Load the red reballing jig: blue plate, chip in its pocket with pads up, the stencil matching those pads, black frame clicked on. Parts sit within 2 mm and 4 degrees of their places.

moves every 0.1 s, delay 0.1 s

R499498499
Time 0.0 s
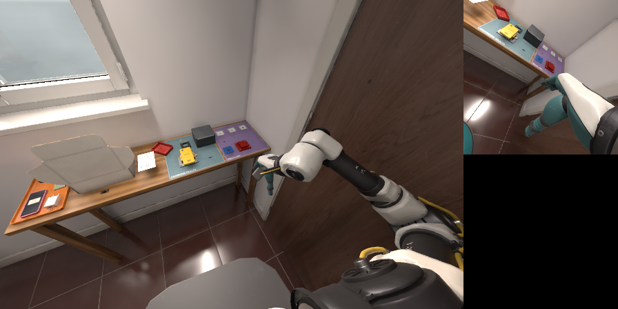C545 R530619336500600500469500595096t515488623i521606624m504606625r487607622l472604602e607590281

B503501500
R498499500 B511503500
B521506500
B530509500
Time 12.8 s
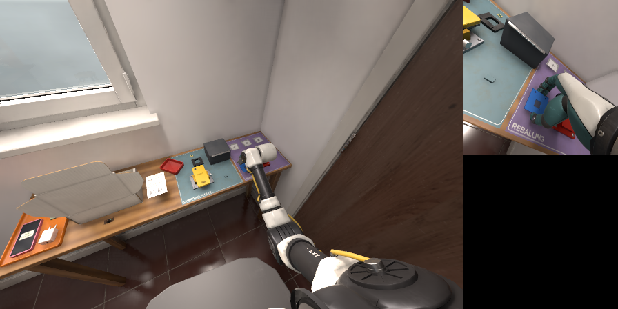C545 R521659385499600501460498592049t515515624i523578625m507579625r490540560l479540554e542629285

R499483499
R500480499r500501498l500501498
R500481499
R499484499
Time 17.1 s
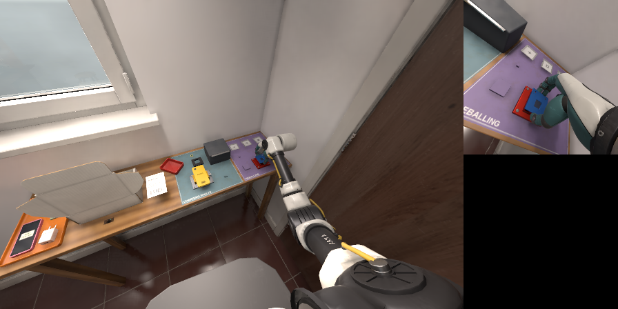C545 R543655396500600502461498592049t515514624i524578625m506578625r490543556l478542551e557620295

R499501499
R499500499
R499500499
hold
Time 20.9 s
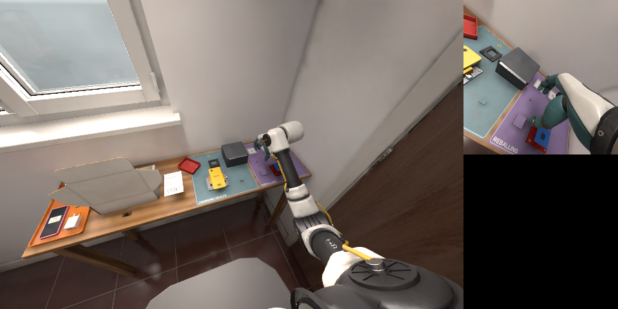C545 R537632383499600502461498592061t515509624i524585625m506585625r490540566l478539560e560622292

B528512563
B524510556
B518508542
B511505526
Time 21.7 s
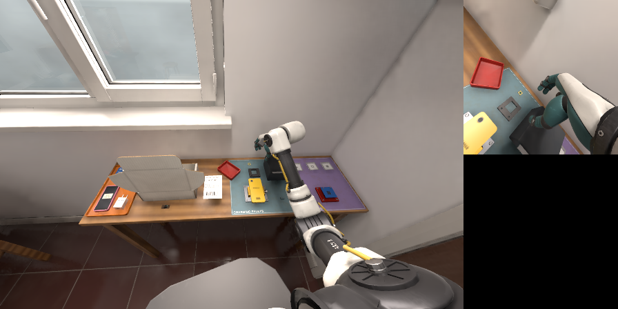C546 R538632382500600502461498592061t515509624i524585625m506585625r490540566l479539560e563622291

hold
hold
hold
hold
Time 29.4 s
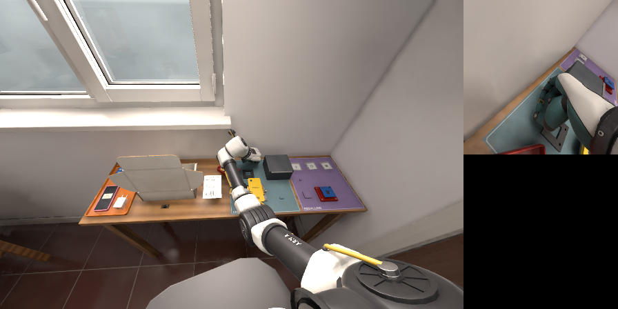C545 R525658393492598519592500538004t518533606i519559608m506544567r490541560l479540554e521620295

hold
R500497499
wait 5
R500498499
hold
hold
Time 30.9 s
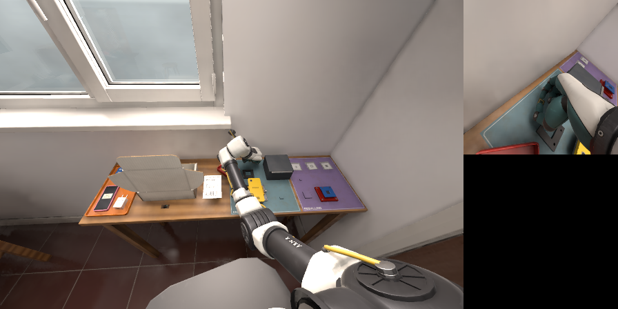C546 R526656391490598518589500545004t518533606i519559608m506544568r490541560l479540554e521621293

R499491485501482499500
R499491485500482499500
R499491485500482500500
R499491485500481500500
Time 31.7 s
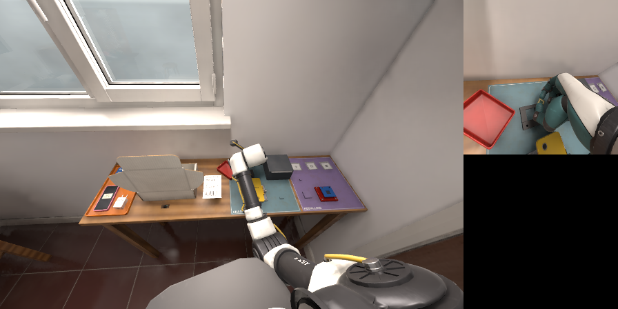C545 R525649379483598511553499585004t518533606i519559608m506544568r490541560l479540554e530631279

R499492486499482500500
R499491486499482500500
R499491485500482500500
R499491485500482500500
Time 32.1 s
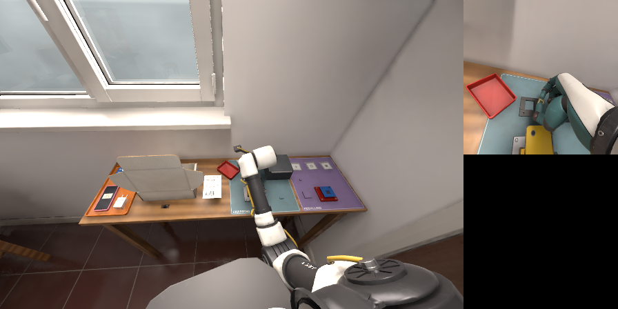C545 R525646373481598506528500596004t518533606i519559608m506544568r490541560l479540554e537633275

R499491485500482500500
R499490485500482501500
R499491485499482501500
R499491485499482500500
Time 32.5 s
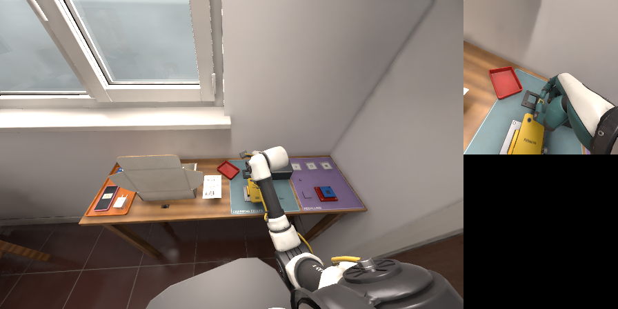C545 R525643366480598500501500600004t518533606i519559608m506544568r490541560l479540554e547634273

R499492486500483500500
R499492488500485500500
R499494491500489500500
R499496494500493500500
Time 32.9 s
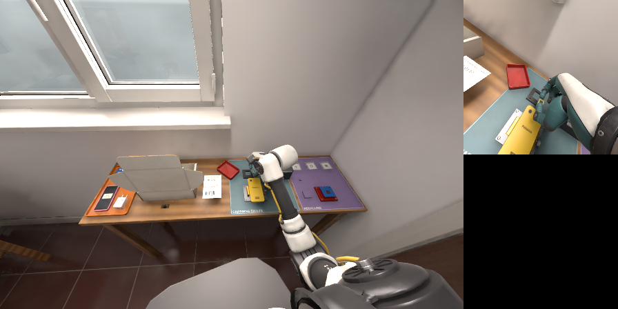C545 R524640361481598495477500597004t518533606i519559608m506544568r490541560l479540554e557632273

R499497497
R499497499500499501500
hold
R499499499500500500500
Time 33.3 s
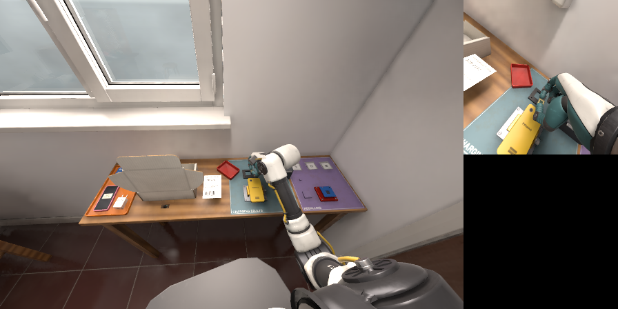C545 R524640360480598494473500596004t518533606i519559608m506544568r490541560l479540554e561632273

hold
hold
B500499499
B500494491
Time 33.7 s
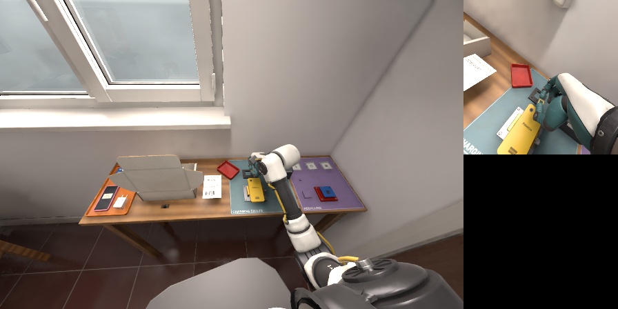C545 R524640360481598494473500596004t518533606i519559608m506544568r490541560l479540554e560632273

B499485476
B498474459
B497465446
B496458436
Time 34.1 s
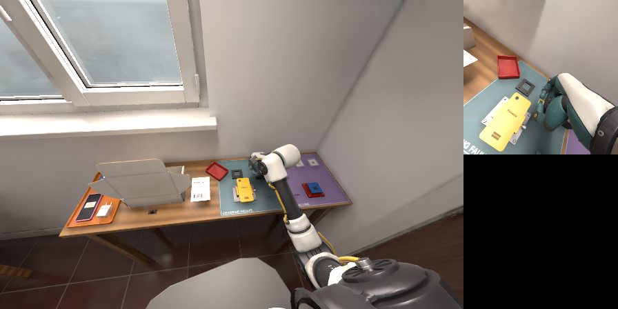C545 R525640360481598494473500596004t518533606i519559608m506544568r490541560l479540554e560632274

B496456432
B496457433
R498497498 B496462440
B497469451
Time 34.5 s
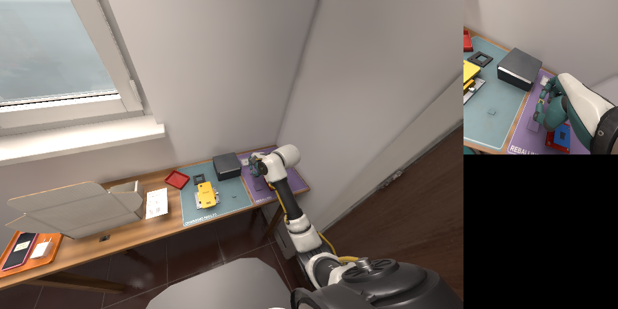C546 R524640360480598494473500596004t518533606i519559608m506544568r490541560l479540554e557631273

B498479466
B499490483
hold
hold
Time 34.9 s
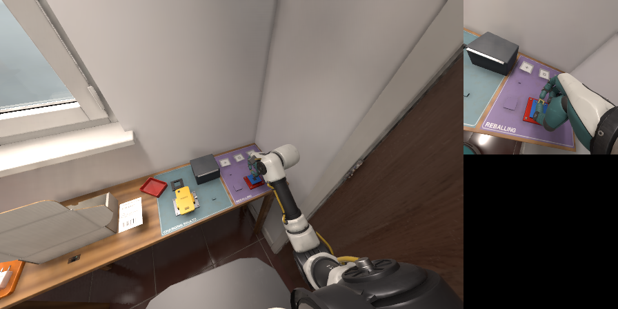C545 R523640360480598494473500596004t518533606i519559608m506544568r490541560l479540554e558632273

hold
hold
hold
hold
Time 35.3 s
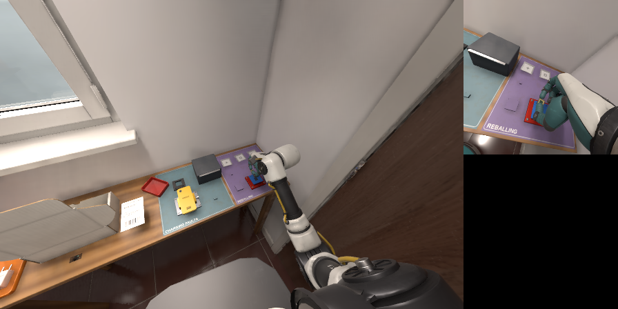C545 R524640360481598494473500596004t518533606i519559608m506544568r490541560l479540554e561632273

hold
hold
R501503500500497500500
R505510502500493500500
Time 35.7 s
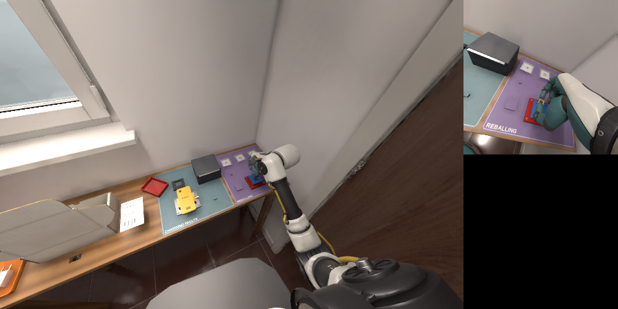C545 R524640360480598494473500596004t518533606i519559608m506544568r490541560l479540554e561632273

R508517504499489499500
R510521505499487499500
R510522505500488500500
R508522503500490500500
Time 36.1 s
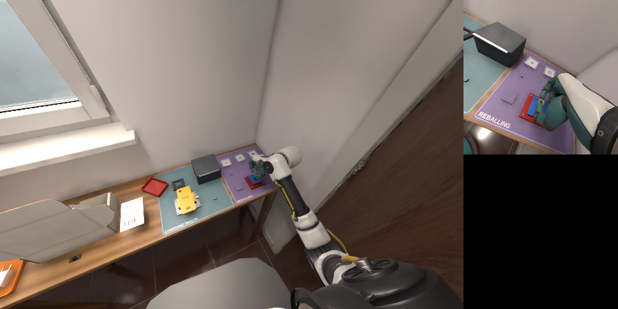C545 R528648362483598490457502590004t518533606i519559608m506544568r490541560l479540554e568629274

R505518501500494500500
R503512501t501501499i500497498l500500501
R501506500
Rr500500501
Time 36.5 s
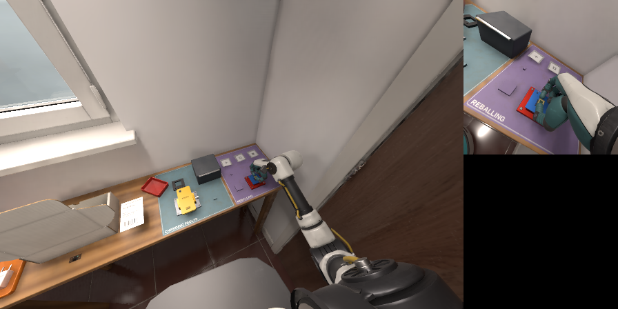C545 R531656363483598489451502587004t518533606i518559608m506544568r490542560l479540554e571628273

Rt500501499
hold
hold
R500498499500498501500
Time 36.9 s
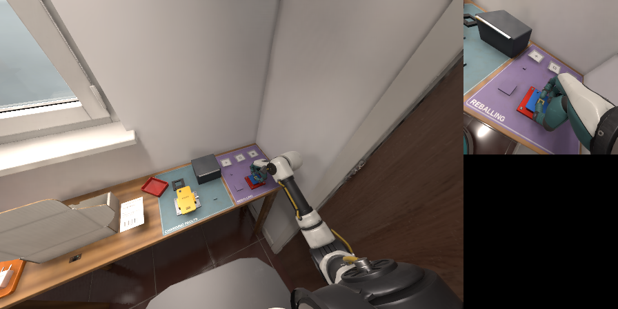C545 R531656363483598489451502587004t519533606i518559608m506544568r490541561l479540555e571628273

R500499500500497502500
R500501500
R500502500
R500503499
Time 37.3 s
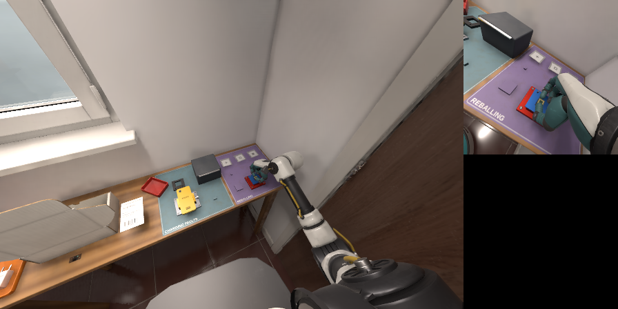C545 R531656363482598488448501586004t519533606i518559608m506544568r490541561l479540555e572627273

R499503499
R499502499
R499501499
R500500499
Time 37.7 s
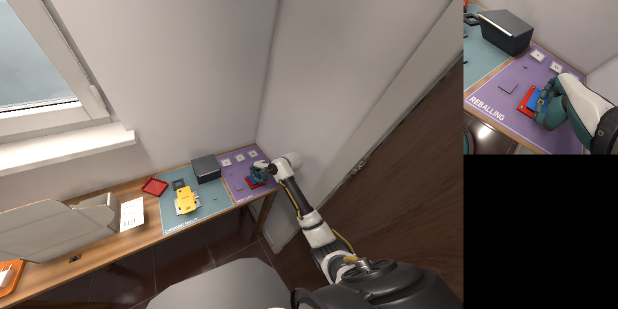C545 R531658363482598488448501586004t519533606i518559608m506544568r490541561l479540555e572628273

R500500499
hold
hold
R499498499
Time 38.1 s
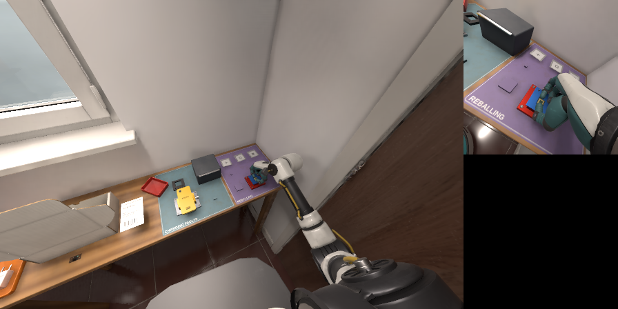C545 R531659363482598488448501586004t519533606i518559608m506544568r490541561l479540555e572628273

hold
Rt499501500i500498499
Ri500499500
Rt500499500i500501500
Rt501497500i500504500
Rt501496500
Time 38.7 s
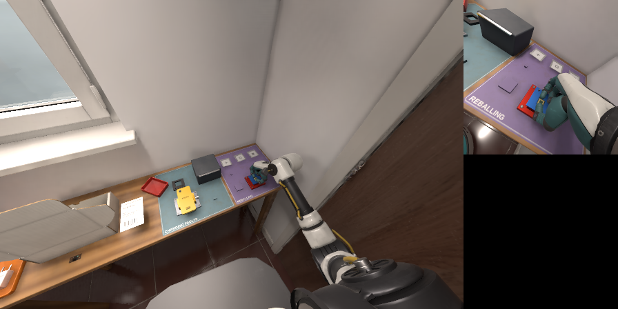C545 R531659363482598488449501586004t518532607i518559608m506544568r490541561l479540555e572628273

Rt500498500i500504500m500500502r500500502l500500502
Rt499500500m500500504r500499503
Rm500500505r500498503l500500502
R499497499t499500500m500500504r500499503l500500502
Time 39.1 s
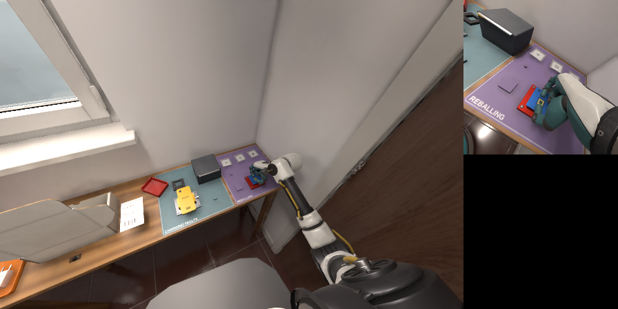C545 R531659363482598488448501586010t519529607i518564608m506544570r490541562l478540556e572628273

R499495499i499500500
R499491499t499494500i499505500
R500484499t497483504i497516503m500500501r500500501l500500501
R500479499
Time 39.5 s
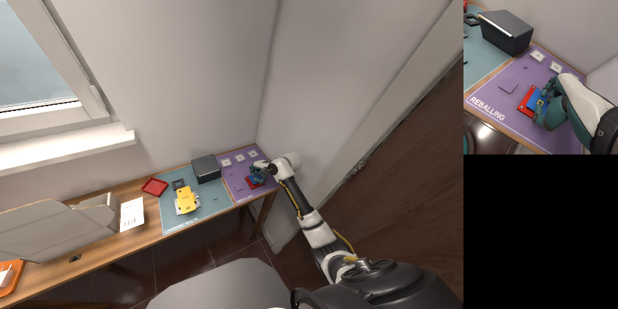C545 R531657363482598488449501586011t518529607i517565608m506544573r490540565l478540558e572628273

R499480499
R499483499l501499501
R499490499
hold
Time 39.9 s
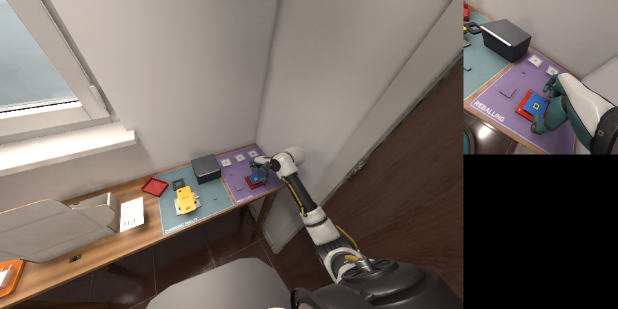C545 R531650363482598488449501586034t515513611i515580611m506543574r490540566l478540559e574626275

hold
hold
R496499508
R492500518500500501500
